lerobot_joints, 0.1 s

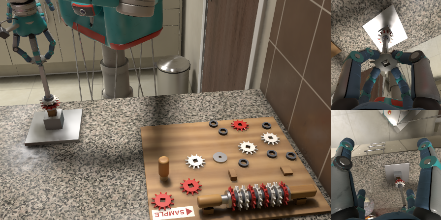R joints 100 13 -52 86 96 -110 5, 350 60 1178, 0 0 -100, 0 100 0, 126, tips 0 -73 123, 72 0 123, 0 72 123, -72 0 123. L joints 90 67 -69 101 -75 97 30, 450 270 1135, -2 0 -100, 91 -41 -2, 34, tips 0 23 123, 24 0 122, 0 -24 123, -24 0 122. Torso joints 500. Base. Camera 801 1115 1568, -57 -57 -59, -70 71 0
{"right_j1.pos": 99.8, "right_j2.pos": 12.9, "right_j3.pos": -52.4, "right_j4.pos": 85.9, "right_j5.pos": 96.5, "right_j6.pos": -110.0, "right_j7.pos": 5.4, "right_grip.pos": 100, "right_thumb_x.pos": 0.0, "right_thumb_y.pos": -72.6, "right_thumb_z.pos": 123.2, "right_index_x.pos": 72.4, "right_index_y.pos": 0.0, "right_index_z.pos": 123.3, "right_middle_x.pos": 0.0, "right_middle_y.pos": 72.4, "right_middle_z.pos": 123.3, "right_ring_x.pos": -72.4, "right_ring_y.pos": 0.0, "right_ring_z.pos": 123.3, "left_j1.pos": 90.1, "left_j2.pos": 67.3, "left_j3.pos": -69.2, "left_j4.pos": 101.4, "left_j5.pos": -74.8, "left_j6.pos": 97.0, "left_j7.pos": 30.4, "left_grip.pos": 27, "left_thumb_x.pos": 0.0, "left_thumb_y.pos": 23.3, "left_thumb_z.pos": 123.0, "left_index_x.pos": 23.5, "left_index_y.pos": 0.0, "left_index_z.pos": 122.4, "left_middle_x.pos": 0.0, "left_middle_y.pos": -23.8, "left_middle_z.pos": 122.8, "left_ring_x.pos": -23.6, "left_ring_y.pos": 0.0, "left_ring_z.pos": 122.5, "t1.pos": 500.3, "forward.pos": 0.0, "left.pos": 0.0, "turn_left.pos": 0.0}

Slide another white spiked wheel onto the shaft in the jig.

{"right_j1.pos": 99.8, "right_j2.pos": 13.0, "right_j3.pos": -52.4, "right_j4.pos": 85.9, "right_j5.pos": 96.5, "right_j6.pos": -110.0, "right_j7.pos": 5.4, "right_grip.pos": 100, "right_thumb_x.pos": 0.0, "right_thumb_y.pos": -72.5, "right_thumb_z.pos": 123.2, "right_index_x.pos": 72.3, "right_index_y.pos": 0.0, "right_index_z.pos": 123.3, "right_middle_x.pos": 0.0, "right_middle_y.pos": 72.3, "right_middle_z.pos": 123.3, "right_ring_x.pos": -72.3, "right_ring_y.pos": 0.0, "right_ring_z.pos": 123.3, "left_j1.pos": 89.1, "left_j2.pos": 67.5, "left_j3.pos": -69.5, "left_j4.pos": 102.4, "left_j5.pos": -75.5, "left_j6.pos": 96.0, "left_j7.pos": 30.9, "left_grip.pos": 15, "left_thumb_x.pos": 0.0, "left_thumb_y.pos": 8.7, "left_thumb_z.pos": 116.3, "left_index_x.pos": 4.7, "left_index_y.pos": 0.0, "left_index_z.pos": 113.6, "left_middle_x.pos": 0.0, "left_middle_y.pos": -3.8, "left_middle_z.pos": 114.2, "left_ring_x.pos": -4.7, "left_ring_y.pos": 0.0, "left_ring_z.pos": 113.6, "t1.pos": 500.3, "forward.pos": 0.1, "left.pos": 0.1, "turn_left.pos": 0.0}
